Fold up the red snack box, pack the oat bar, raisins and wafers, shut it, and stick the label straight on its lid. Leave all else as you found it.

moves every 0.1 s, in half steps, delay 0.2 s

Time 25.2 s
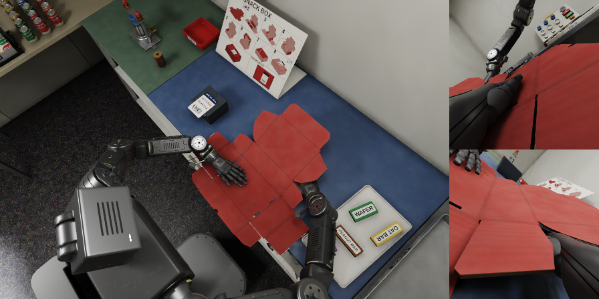C563 R539787343495597522480477595025t546587562i522621581m504629586r485622582l466603571e524723247 L468792357528589464426544551026t546413562i522379581m504369583r486375578l467394568e373741370

Li500500499m500504505r498505506l498505505
Li500503502l498505506
R496498502502498500500 Li500500498m500505505r498506506l498505506
R490500504504492502500 Li500500498r498506507l499507508
R478502507508484502500t501500500 Li501500497m500505505r498507508
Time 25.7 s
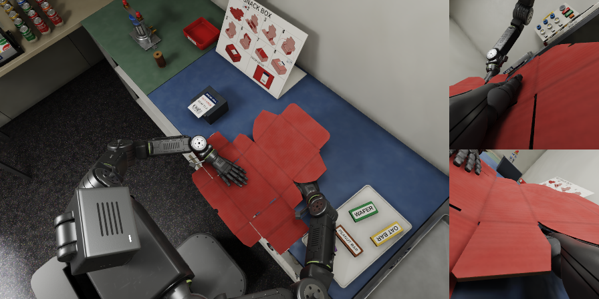C563 R539787343495597522480477595025t546587562i522621581m504629586r485622582l466603571e524723247 L469792357528589465426543552025t546413562i522379581m504369584r486376579l467394568e373741370

R466506511512474502500 Li500502500l498507508
R462506513510464502500e481520527 Li501500497r498508508l498508508
R462502513508458502500e485512542 Li500500497m499505506r497508508
R468498511506456500500t501499500e489502552 Li500499500r497508509
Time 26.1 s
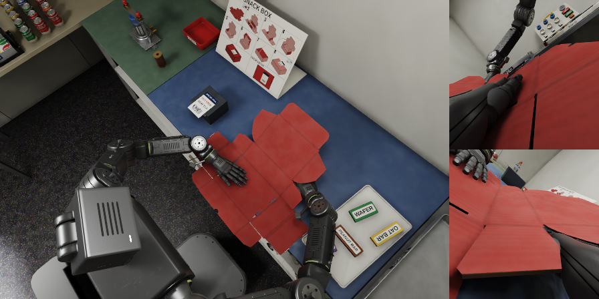C563 R536788344491596527472472592025t547587562i522621581m504629586r485622582l466603571e522726248 L469792357528589465426544552025t546413562i523380580m504370584r486376579l467395569e373741370

R474492511502454500500 Ll499509509
R476486507498454498500 Li500501503m500505506r498509509
R474478503494454494500t501500500 Li499502503m500506506r497507508
R472468497490456492500t503499500 Li500501502m500506506r497508508
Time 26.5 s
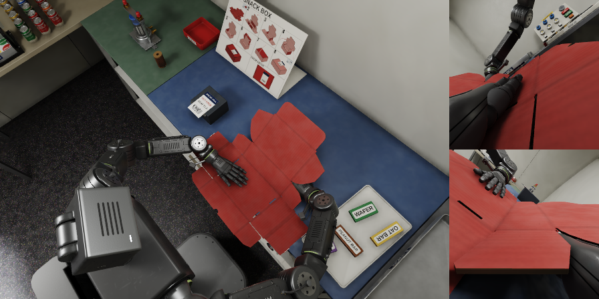C563 R531788346483595526450469581025t546587562i522621581m504629586r485622582l466603571e520727256 L469792357529589465427544552025t546413562i523379579m504370585r485377580l466395570e373741370

R468456489486458490500t503500499 Lr498509509l498509509
R455446473478466491500t506499498 Lr497510509
R443440456470478491500t507499497 L494520496m499505506r497509508l498510509
R436454444464492491500 Lr497509509l498510509
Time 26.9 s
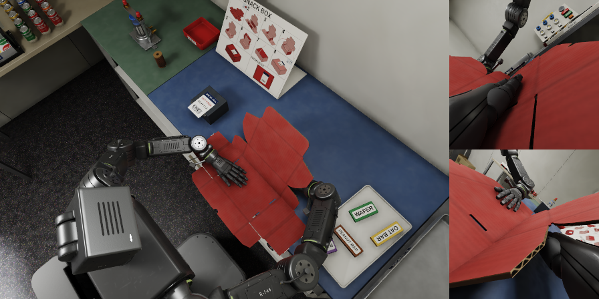C563 R527783345482597517431475568025t541587565i522621581m504629586r485622582l466603571e519724263 L469792357529589465427544552024t546413562i523380581m504371585r486377581l467396570e373741370

R436476442460502491500t512498497e531460455 Lr497509509
R443498450460508493500t511498496e521468475 Lr497510509l498510510
R455512461462510495500t510498497
R469518473474508497500t508498498 Lr498510509l499510510
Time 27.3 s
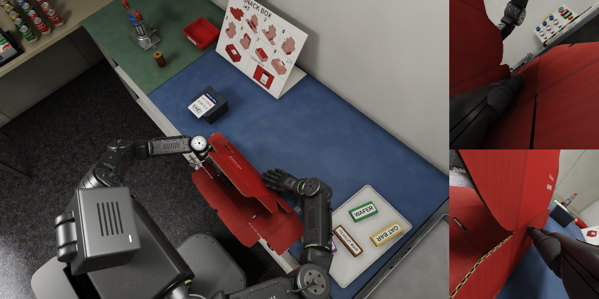C563 R517776336487599496427493568024t544588563i522621581m504629586r485622582l466603571e525717256 L469792357529589465427544552024t546413562i523380582m503371586r485378581l466396571e373741370

R480518483484504498500t508497499 Lm500504505r498510510
R488516492t505498500
Rt503498501i503497504 Lm500506506
Rt504498501i504496505m501499501 Lm500505504l499511509
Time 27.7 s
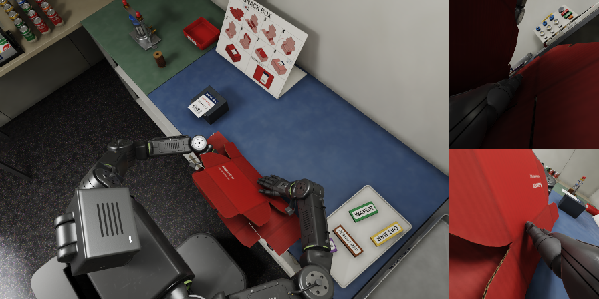C563 R513777332487598483431503572027t550588559i519623578m503630584r485622582l466603571e527714254 L469792357529589465427545552024t546413562i523380582m503371586r485378581l466396571e373742370

Rt502498502i504495506 Lm501507507r499509509
Rm502498502 Lm501504504
Rt501498503i505495506m502498503
R498508496498494494500t501498503i505494507m502498503
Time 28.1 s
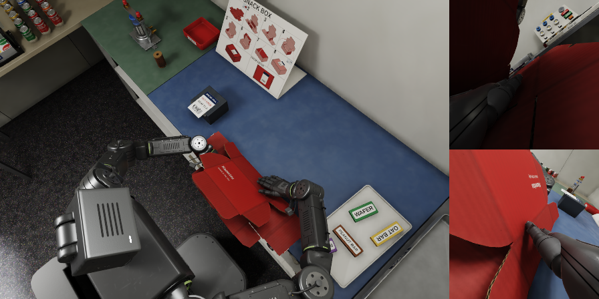C563 R513778332486598484432502573027t549588560i519623578m503630584r485622582l466603571e527715254 L469792356529589465427545552024t546413562i523380582m503372586r485378582l466397571e373742370

R508504494502492494500t501498503i506494507 Ll500510509
R530498493512490494500t500498504i506493507m503497503 Lm500504504
R564492492522488495500t500498504i507493507 Lr498510510
R596496493530490493500t499498503i507493507m501499501
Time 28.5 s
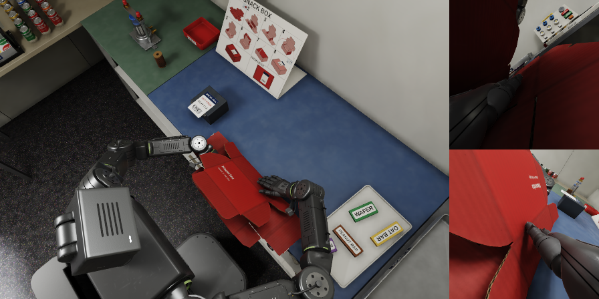C563 R513777332486598485431501572026t549587561i519623579m503629585r485622582l466603571e527715254 L469792357529589465427545552024t546413562i523380582m504371586r485378581l466397571e373742370

R618508497534490491500i504494506m499501498
R628528490528494489500t496500503i500500501 Lr499510510
R629552470t493501505i497504497m499501498 Ll500510510
R612560439504502486500t493499509i496505495m499501499e498510496 Lm502503504
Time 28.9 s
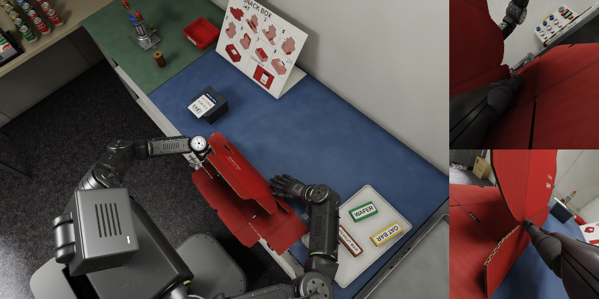C563 R527775332488599501427491568022t555587555i527615587m505628587r485622582l466603571e527716251 L469792356529589465427544552024t546413562i523380582m503372586r484378582l466397571e373742370

R585548408493506480500t492497515e512494444 Lr500509509l501511511
R545534387487510476500t494494520e521482389
R495520380489516480500t499491524e518478348 Ll500511510
R451512393494524484500t499490524e509476338 Lm501504504l500512511
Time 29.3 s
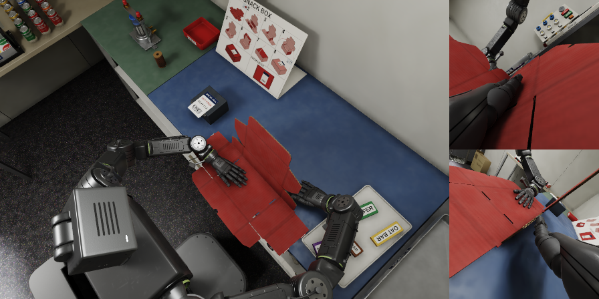C563 R543778324491600503429491570017t541595544i523620582m504629585r485622582l466603571e526716252 L468792357529589465427544552024t546413562i523380582m504371586r485378581l466396571e373741370

R418500422496534488500t497493515
R403484453498542494500t502499501 Lr499510509l500511510
R395482479496544496500t504501496
R394482505494544496500t503502495 Lm500503503r499510509
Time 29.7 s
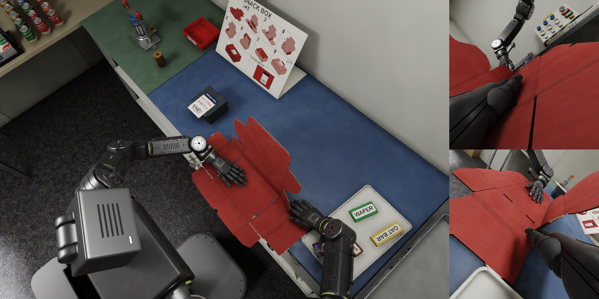C563 R536780306500600499440500580027t543585568i521620581m503629585r485622582l466603571e529713228 L469792357530589465427545552024t546413562i523380582m504371586r485378582l466396571e373742370

R397482533490540496500i503501499 Ll500511510
R410488553488536496500 Lr499510510
R434496566486526496500m500500501 Ll500512510
R458504563488518496500i499500500m501500500
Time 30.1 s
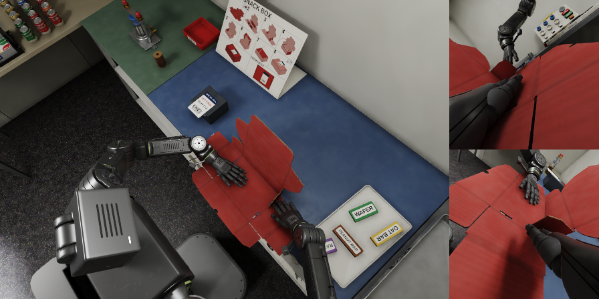C563 R519777307502600494462506592025t547587562i523620581m503628586r485622582l466603571e528709219 L469792356529589465427545552024t546413562i523380582m504372586r485378582l466397571e373742370

R477506551492510498500m502501499
R487506536494506498500m501501499
Lm500502502r498510509
Rr499501499
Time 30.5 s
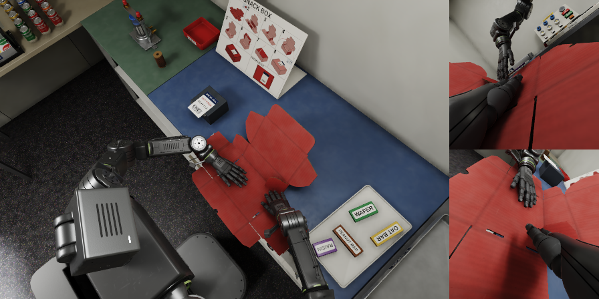C563 R512778316503599488472513595025t547587562i522621581m504628586r486621583l466603571e529711229 L469792357530589465427545552024t546413562i523380582m504372586r485378582l466397571e373742370

hold
Rm500500499r499501498
Rr499500500 Lm500503503
Rm499500500r499500499
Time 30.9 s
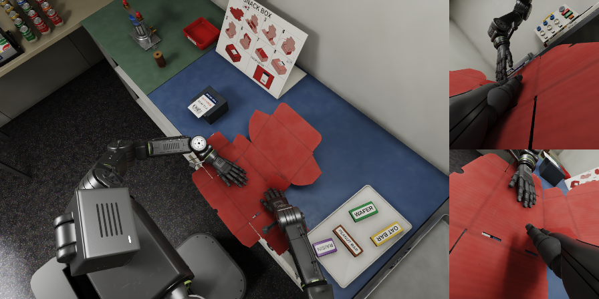C563 R512778318504599487472514595025t547587562i522621581m504629586r486622582l466603571e529712232 L469792356530589465427545552024t546413562i523380582m504372586r485378582l466397571e373742370

Ll499512511
R502502500m500500501
R502504500 Lm499503504
Rr498501499 Lr499510510
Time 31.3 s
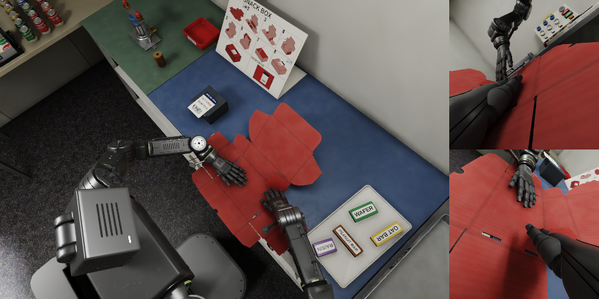C563 R512778318504599487472514595025t547587562i522621581m503629585r486622581l466603571e529712232 L469792356529589465427545552024t546413562i523380582m504372586r485378582l466397571e373742370

R502504502m500501498 Lm500502503
R502502502
Rr498499501 Lm500502502
Rm500501498 Lm500503503l500512511
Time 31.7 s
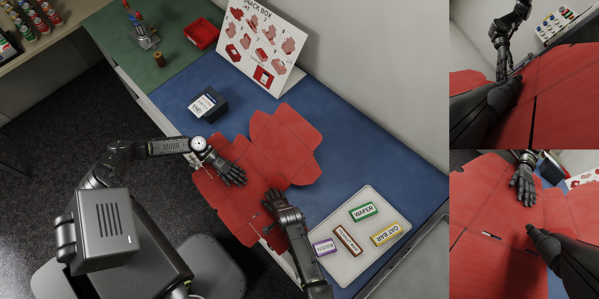C563 R512778318504599487472514595025t547587562i522621581m504629586r485623580l466603571e529712232 L469792356530589465427545552024t546413562i523380582m504371586r485378582l466397571e373742370

R500500500m500501499
R494498490502502502500r498499502e502490490 Lm500502502l500512510
R485494478504506502500r499499502e501490472
R467488451510510502500m500502497r499498502
R450482423514514504500r499500500
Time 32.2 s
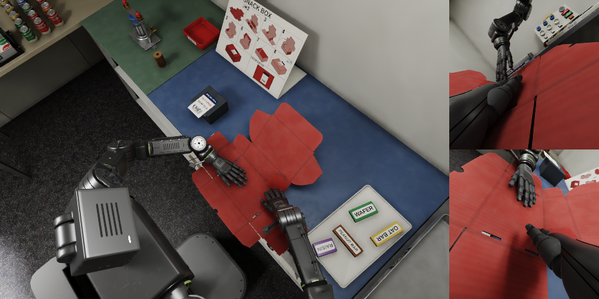C563 R512778318504599487472513595025t547587562i522621581m504628587r484623581l466603571e529712231 L469792357530589465427545552024t546413562i523380582m504371586r485378582l466397572e373742370

R455488397518506507500r500500499
R471502379520494507500m500501498r501500500 Ll500512511
R475518379518480507500m500501499 L494516496
R465526387516472504500m500502498r501500500 L492508492
